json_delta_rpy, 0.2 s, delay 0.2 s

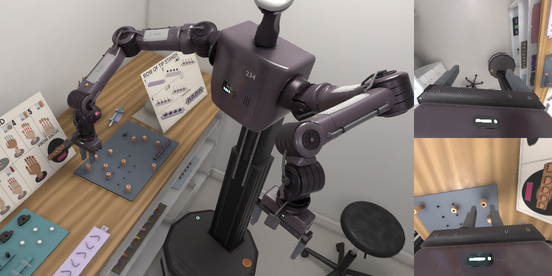R 468 -398 914, 0 1 -100, 27 -96 -1, 30. L 472 412 1325, 0 0 -100, 0 -100 0, 110. Base. Camera 1032 569 2064, -60 -44 -66, -69 71 15

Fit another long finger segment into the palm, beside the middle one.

{"right": {"position": {"x": 0.5, "y": 0.5, "z": -7.8}}}
